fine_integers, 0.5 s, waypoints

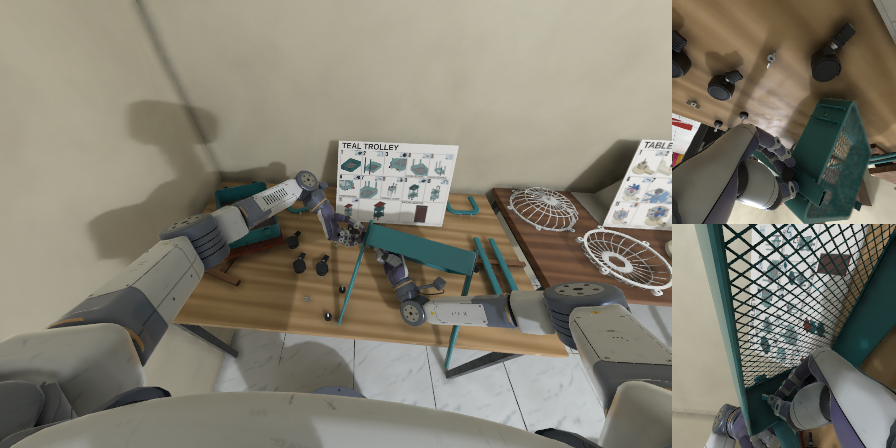R 537 -76 134, 37 81 45, 92 -28 -26, 0, tips 16 39 124, 16 53 126, 6 44 65, -10 42 58, -22 41 52. L 553 -32 147, -29 -96 0, 39 -12 91, 16, tips 15 -31 125, 25 -61 126, 6 -64 126, -10 -41 66, -21 -39 59. Base. Head 5 49. Camera 127 6 678, 65 5 -76, 8 -100 0
53736,-7604,13442,-11260,-5079,-15164,0,1553,3874,12410,1643,5252,12579,624,4433,6481,-971,4237,5816,-2192,4082,5227,55298,-3221,14738,15933,1050,-5580,1636,1468,-3103,12539,2456,-6105,12595,639,-6372,12562,-961,-4068,6603,-2100,-3891,5928,0,0,0,817,8588

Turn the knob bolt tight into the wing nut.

53756,-7621,13470,-11257,-5078,-15163,0,1717,4472,12225,1751,4580,12357,624,4433,6434,-975,4241,5827,-2134,4082,5205,55301,-3323,14734,15931,1049,-5579,7,1568,-4003,12239,2341,-5784,12482,639,-5872,12362,-955,-4062,6040,-2001,-3996,5487,-1,5,0,829,8592
